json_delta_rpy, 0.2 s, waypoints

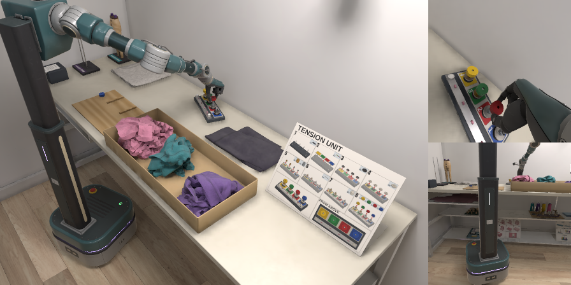R 513 -530 888, 0 0 -100, 97 -24 0, 15, tips 15 26 124, 15 67 125, 7 45 63, -10 43 56, -22 42 51. Base. Camera -909 -1329 1827, 70 39 -60, 49 -87 0

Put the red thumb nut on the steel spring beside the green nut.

{"arm": {"position": {"x": 0.4, "y": 0.0, "z": -4.6}, "grip": 0.00, "thumb": {"thumb_x": 1.1, "thumb_y": 16.2, "thumb_z": -4.3}, "index": {"index_x": 2.4, "index_y": -15.9, "index_z": -4.3}, "middle": {"middle_x": 0.0, "middle_y": -0.7, "middle_z": -0.4}, "ring": {"ring_x": -0.1, "ring_y": 0.3, "ring_z": -0.3}, "little": {"little_x": 0.7, "little_y": -0.9, "little_z": 0.8}}, "base": {"forward": 0.0, "left": 0.1, "turn_left": 0.0}}
